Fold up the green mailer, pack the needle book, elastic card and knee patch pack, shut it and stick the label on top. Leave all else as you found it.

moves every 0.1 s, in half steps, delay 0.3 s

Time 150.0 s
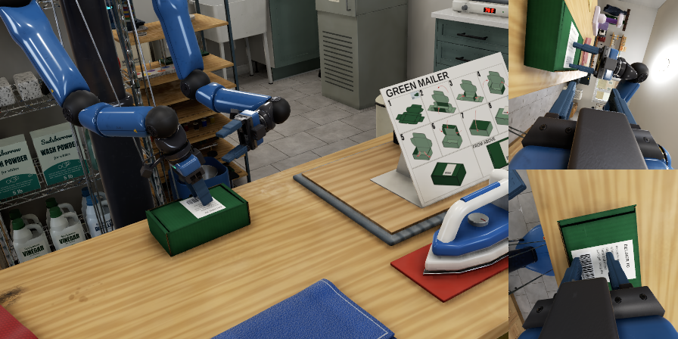C526 R448657544525596512550497414048e371603587 L461635571434511426493401492064e437618662

hold
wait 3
L502500495
L503500494
hold
L503502496
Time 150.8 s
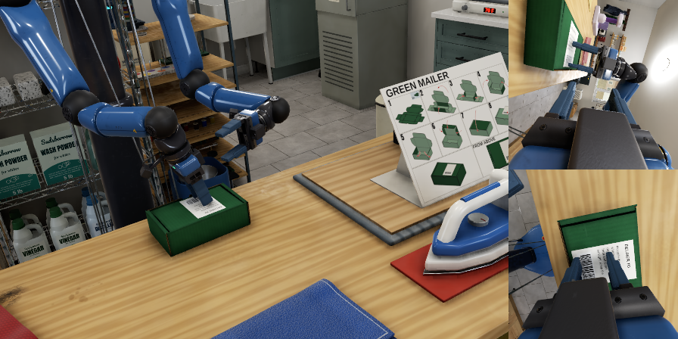C526 R448657544526596511550496414048e371603587 L461635571434511426493401492064e437618662

hold
hold
R498494501
R498466501501500502507
R498428496496500497500
R490406499490500494520
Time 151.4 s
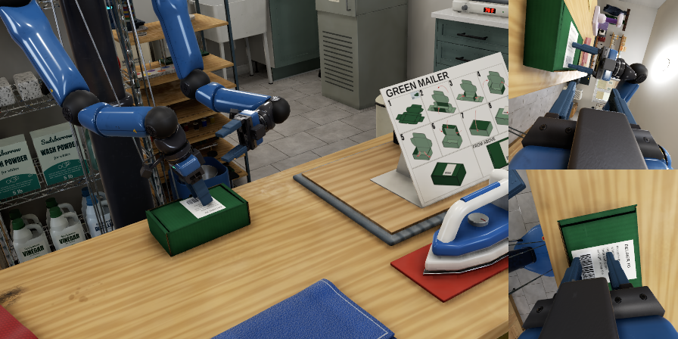C526 R448657544525596511550497414048e371603587 L461635570434511426493401492064e438617662

R482396501484500491500
R478396501480500488526
R479412500483500489500
R486438499487500493500
R494468497494500497500
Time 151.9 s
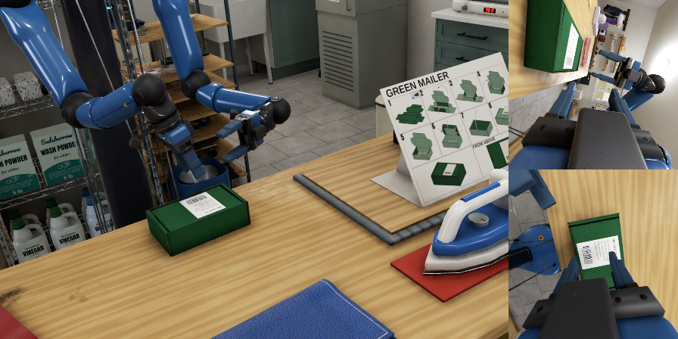C526 R445635544530595502550486414064e369605589 L462635570434511426493401492064e438618662

R499490498
hold
hold
hold
hold
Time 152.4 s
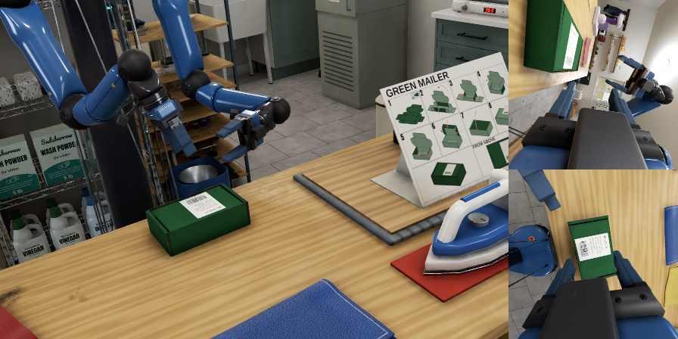C526 R443624544535594495549477416074e367607590 L462635570434511426493401492064e438617662

hold
hold
hold
hold
hold
hold
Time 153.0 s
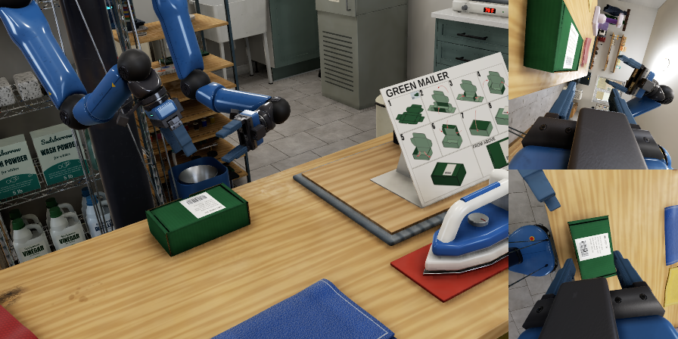C526 R443623544535594495549477416074e367606590 L462635570434511426493401492064e438617662

hold
hold
hold
hold
hold
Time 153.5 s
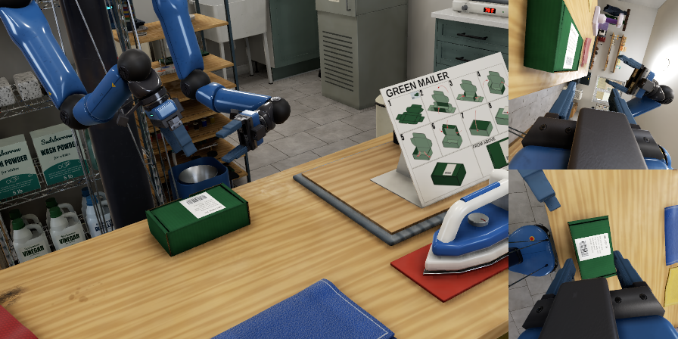C526 R443623544535594495549477416074e367606590 L462635570434511426493401492064e438617662

hold
hold
hold
hold
hold
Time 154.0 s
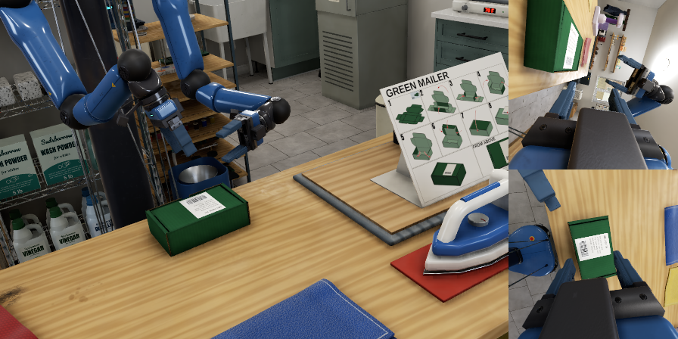C526 R443623544535594495549477416074e367606590 L462635570434511426493401492064e438617662

done
